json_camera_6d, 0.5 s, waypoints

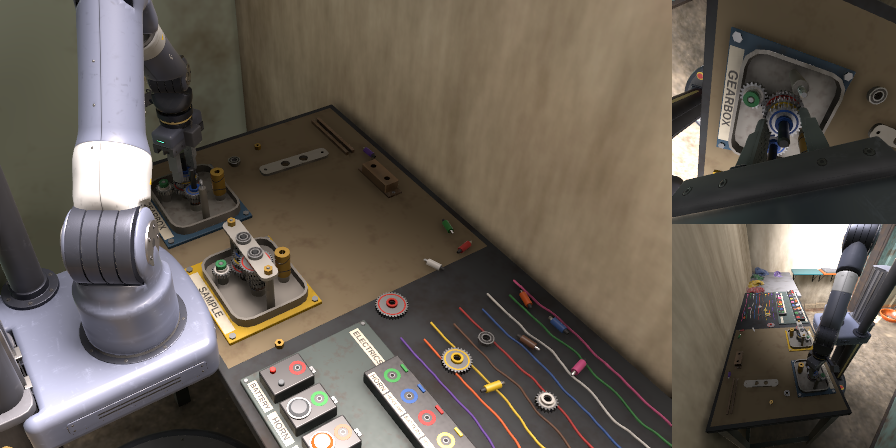R -314 -113 1415, -1 74 67, 39 -61 69, 39. Base. Camera 939, 1 -75 -67
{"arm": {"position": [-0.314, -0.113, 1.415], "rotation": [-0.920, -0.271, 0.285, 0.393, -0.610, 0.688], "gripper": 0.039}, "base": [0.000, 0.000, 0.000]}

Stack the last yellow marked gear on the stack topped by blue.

{"arm": {"position": [-0.314, -0.119, 1.408], "rotation": [-0.919, -0.272, 0.284, 0.393, -0.608, 0.690], "gripper": 0.054}, "base": [0.001, 0.000, 0.000]}
